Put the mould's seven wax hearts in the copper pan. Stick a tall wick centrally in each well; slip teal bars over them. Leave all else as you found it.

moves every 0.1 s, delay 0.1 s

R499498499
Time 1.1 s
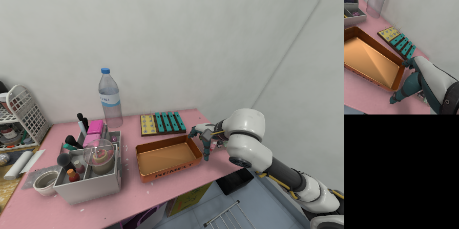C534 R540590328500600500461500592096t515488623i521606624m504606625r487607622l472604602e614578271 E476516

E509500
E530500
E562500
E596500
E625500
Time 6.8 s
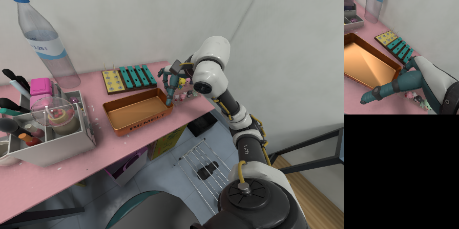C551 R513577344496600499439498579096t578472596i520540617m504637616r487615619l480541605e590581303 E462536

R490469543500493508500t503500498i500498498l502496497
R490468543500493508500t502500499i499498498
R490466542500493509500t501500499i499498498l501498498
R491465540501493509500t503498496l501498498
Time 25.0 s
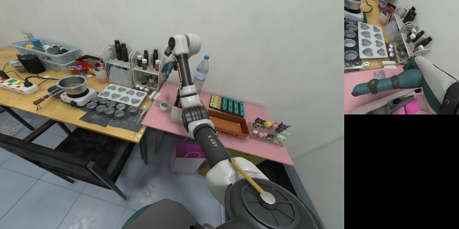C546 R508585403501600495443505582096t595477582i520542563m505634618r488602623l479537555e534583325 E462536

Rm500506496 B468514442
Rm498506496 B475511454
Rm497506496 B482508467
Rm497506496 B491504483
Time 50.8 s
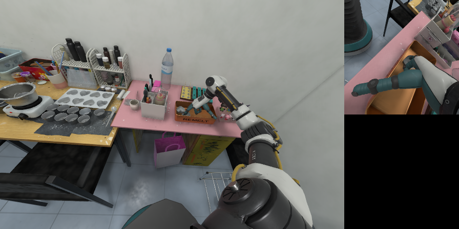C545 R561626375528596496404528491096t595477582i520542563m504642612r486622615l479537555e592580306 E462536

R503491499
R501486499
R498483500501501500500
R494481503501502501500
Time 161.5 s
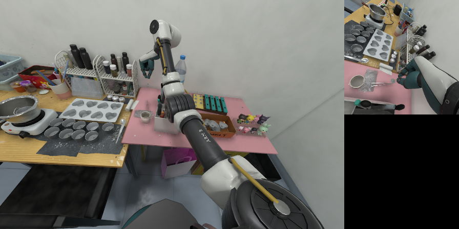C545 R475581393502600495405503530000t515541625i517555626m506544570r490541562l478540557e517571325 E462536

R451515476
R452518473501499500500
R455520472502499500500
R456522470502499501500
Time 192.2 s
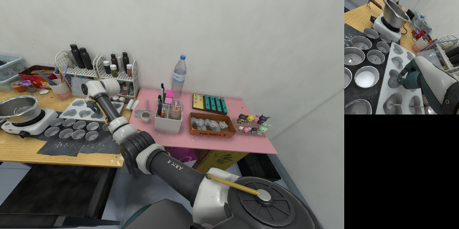C545 R412627364493600503404492527000t515541624i516555626m506544570r490541563l479539557e485593295 E462536

R500497499t500498500i500502500
R501496499t500496500i499504500
R501491499t500491499i499508499m500500501r500500501l500500501
R501486499t500492500i499505500m500500502r500500502l500500502
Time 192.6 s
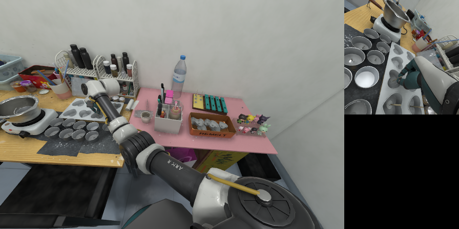C545 R412627364493600503404492527000t515539625i516557626m506544570r490541563l479539557e485593295 E462536

R501482499t500495500i500503500m500500502
R503481498500501500500m500500502r500500502
R512480498500503500500m500500502r500499501l500500501
R523477500500504500500
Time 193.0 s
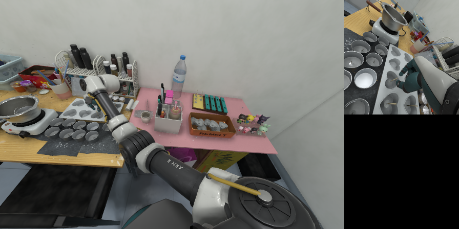C545 R412621364493600503404492528006t515532624i516562626m507544572r490541565l478539559e484592295 E462536

R536475502500506500500
R545473503500508501500
R550474503500509501500
R551475504500509500500m500500501
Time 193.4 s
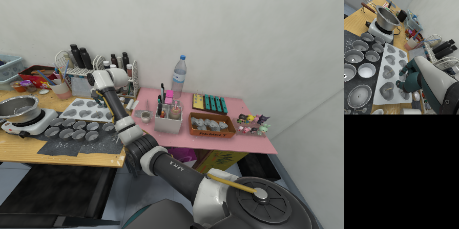C545 R425612365492600504407491535006t515532625i516562626m507544574r490540566l478539559e489599295 E462536

R551476505500509500500
R552477506500509500500r500500501
R552477508499509500500
R552477509499509500500
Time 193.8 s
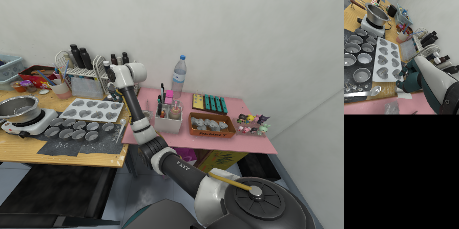C545 R446603367491599506412490547006t515532625i516562626m507544574r490540566l478539559e499605298 E462536

R551477510500510501500
R551478510500510501500
R551478511500509500500
R551478513500509500500
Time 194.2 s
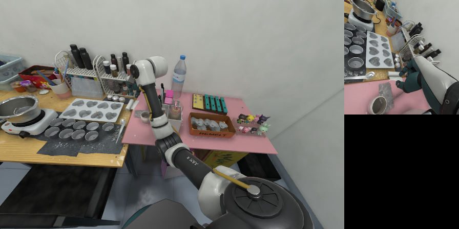C545 R467594372491599507420489558006t515532625i516562626m507544575r490540566l478539559e514606306 E462536

R550479515500509500500
R550480516500509501500
R550480517500509501500
R549480519500509501500
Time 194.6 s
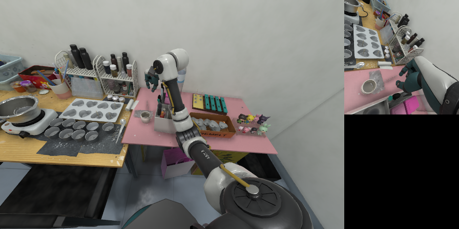C545 R487586378491599508428488568006t515532625i516562626m507544575r490540566l478539559e535602315 E462536

R548480521500509500500
R548481523500509500500
R547481525501509501500
R546482527501509501500
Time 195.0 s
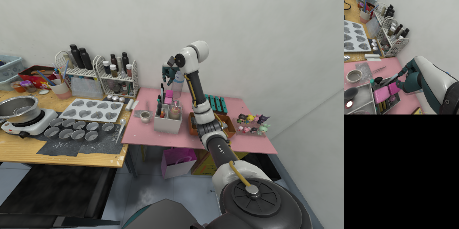C545 R507579387492599508437488577006t515532625i516562626m507544575r490540566l478539559e555593319 E462536

R544483529501508501500
R540484530500508500500
R533487526500506500500
R523490520501505500500
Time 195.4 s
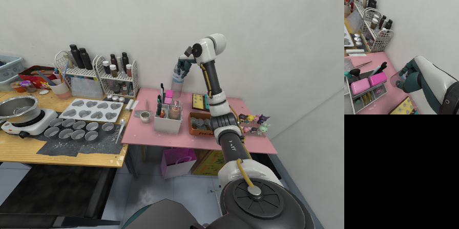C545 R525573399491599510447487584006t515532625i516562626m507544575r490540566l478539559e564584321 E462536

R513494511
hold
hold
hold
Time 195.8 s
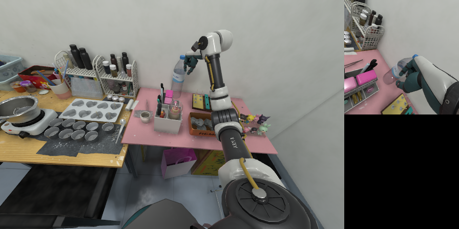C545 R531571405491599511450487586006t515532625i516562626m507544575r490540566l478539559e563580323 E462536

R499501498
R499509499e500510502
R499519500499500500500e502520504
R499528500e504527504
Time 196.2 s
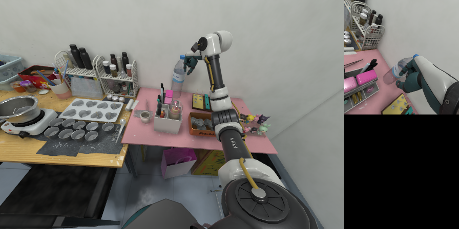C546 R531571404492599511450486586006t515532625i516562626m507544575r490540566l478539559e564581322 E462536

R500528500e509527502
R500525498500500500500e510526502
R500521497e509524503
R500518497e508522503
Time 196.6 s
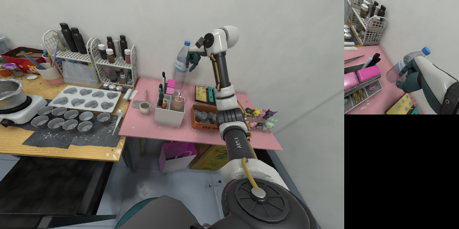C548 R537571399492599510451488586006t515532625i516562626m507544575r490540566l478539559e572579317 E462536

R501514498501500500500e508520504
R501506497e505516505
R501498497501500501500e502508504
hold
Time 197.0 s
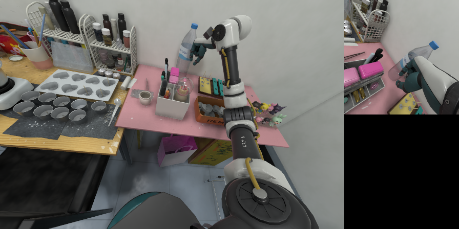C550 R543565392492599510452488587006t515532625i516562626m507544575r490540566l478539559e581574312 E462536

hold
hold
hold
R506502503499501499500
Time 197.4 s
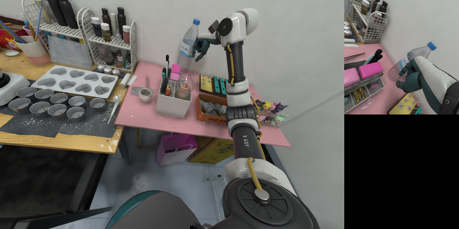C551 R544562391492599511452486587006t515532625i516562626m507544575r490540566l478539559e582573312 E462536

R515504508498503499500
R527508513497505499500
R536512517496506498500
R543516519496508498500
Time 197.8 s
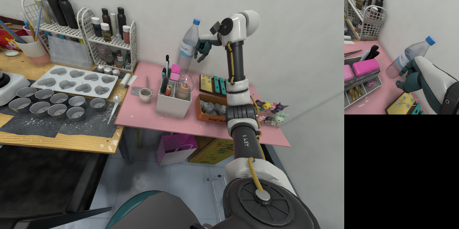C551 R549564394493599508455489589006t515532625i516562626m507544575r490540566l478539559e582572312 E462536

R544519518496509498500
R546521517497509497500
R546521515497509497500
R545520515498509497500
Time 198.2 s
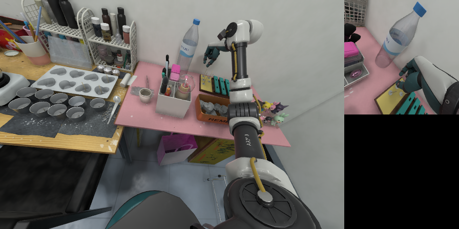C551 R567572402496600503465496594006t515532625i516562626m507544575r490540566l478539559e582570312 E462536

R541518515498508497500
R531516511499506498500
R519513507500504498500
R510507502
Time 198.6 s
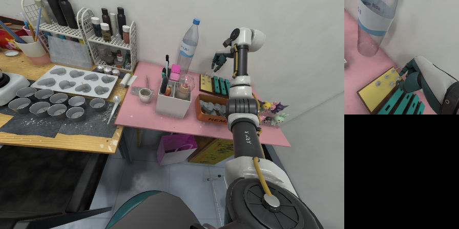C551 R584580408499600500476500597006t515532625i516562626m507544575r490540566l478539559e579567315 E462536

hold
R500498498500500500500
hold
hold
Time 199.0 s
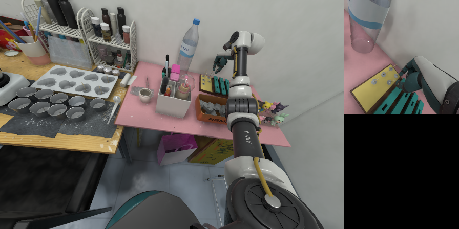C551 R587583410500600500477500597006t515532625i516562626m507544575r490540566l478539559e578567315 E462536

R499498497
hold
hold
R500504497
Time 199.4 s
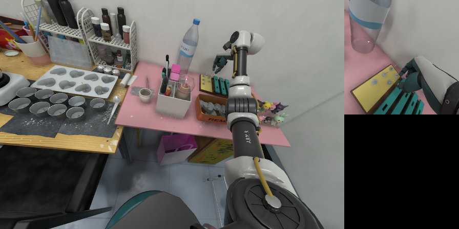C551 R586583409500600500477500597006t515532625i516562626m507544575r490540566l478539559e578567315 E462536

R500511497
R500514497
R500512497
R500510497
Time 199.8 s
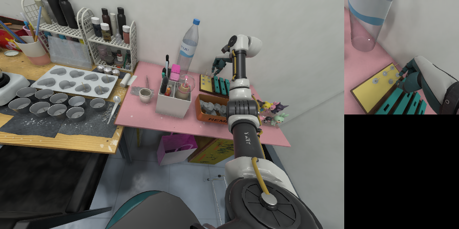C551 R586587409500600500477500597006t515532625i516562626m507544575r490540566l478539559e580569313 E462536

R500509498
R499505498
hold
hold
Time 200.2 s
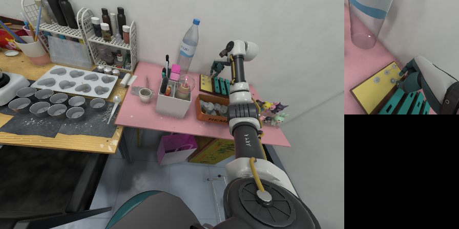C551 R586591409500600500477500597006t515532625i516562626m507544575r490540566l478539559e582571312 E462536

hold
Rt500506500i500494500
hold
Rt500506500i500493500
Rt500505500i501493500
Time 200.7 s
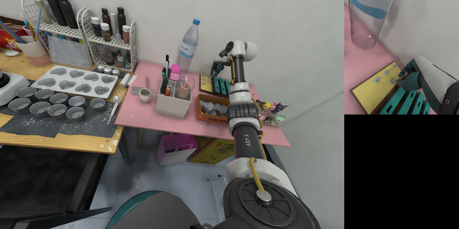C551 R586591409500600500477500597000t515537625i516557626m507544575r490540566l478539559e582571312 E462536

Rt500505500i501494499
Rt500502499
Rt501503499i501497499m500500498r500500498l501500499
Rt501504498i500498499m500500497l501500498
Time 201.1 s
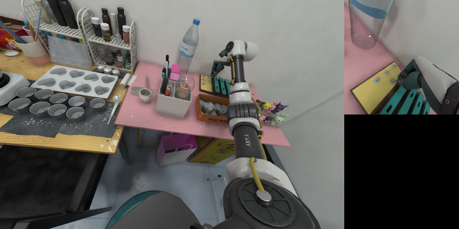C551 R586591409500600500477500597000t514537625i517551626m507544574r490540566l478539559e582571312 E462536

Rr500500497
R500496497m500500498l500500498
R500492497
R500489498
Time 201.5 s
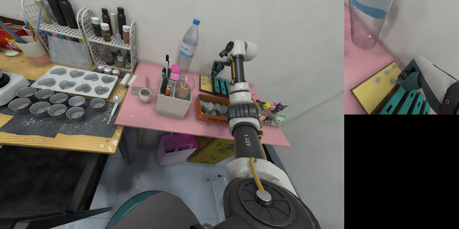C551 R586591409500600500477500597000t515537625i517550625m507544571r491540563l479539557e582571312 E462536

R499490498
R499494498500501500500
hold
hold
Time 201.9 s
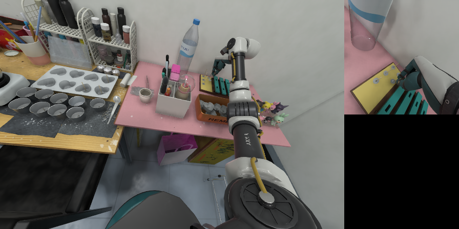C551 R586588409500600500478500598000t515537625i517550625m507544571r491540563l479539557e581569313 E462536

R499484497
R498469496
R494452495500499500500
R489447494
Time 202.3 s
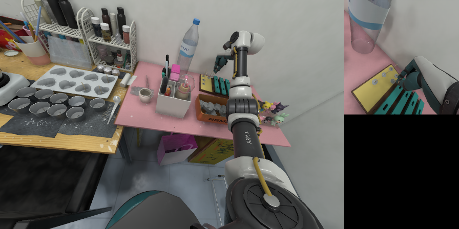C551 R586580409500600500478500598000t515537625i517550625m507544571r491540563l479539557e579567314 E462536

R483443492499499499500
R479444490499499499500
R474446489498498499500
R470449489498498499500
